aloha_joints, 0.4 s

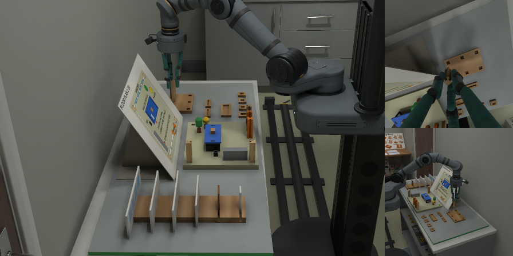R joints -35 67 46 63 -24 83 101, 589 -153 135, 2 -1 -100, 40 -91 2, 22. Torso joints 702. Base. Camera 334 1670 958, 9 -87 -48, -100 -8 -4
[-0.614, 1.161, 0.802, 1.101, -0.413, 1.443, 1.764, 0.17, 0.702, 0.000, 0.000, 0.000]

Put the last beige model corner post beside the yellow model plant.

[-0.704, 1.266, 0.716, 1.249, -0.384, 1.378, 1.167, 0.14, 0.702, 0.000, 0.000, 0.000]
